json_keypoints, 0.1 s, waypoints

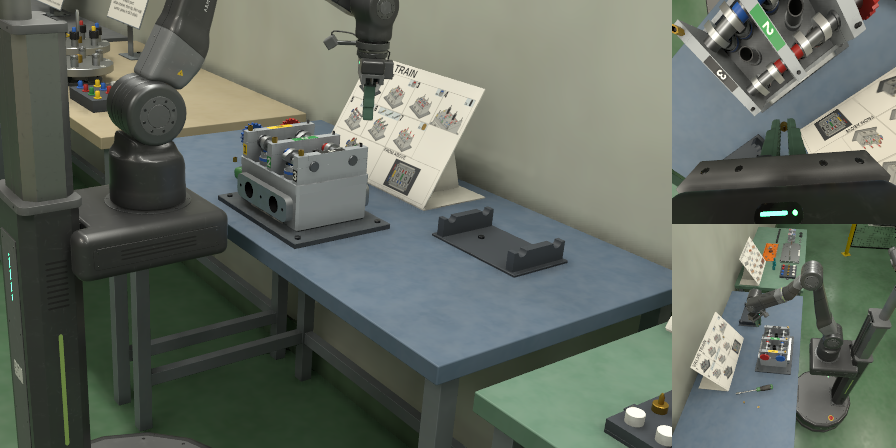R 523 -87 228, -1 0 -100, 56 83 0, 9. Base. Camera -646 -1530 695, 57 74 -36, 81 -59 5
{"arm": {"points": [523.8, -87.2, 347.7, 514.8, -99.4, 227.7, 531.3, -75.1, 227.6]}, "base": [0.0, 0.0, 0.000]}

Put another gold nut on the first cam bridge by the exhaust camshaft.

{"arm": {"points": [495.5, 36.7, 347.1, 493.8, 23.2, 227.1, 495.0, 50.2, 227.1]}, "base": [0.1, 0.2, 0.000]}
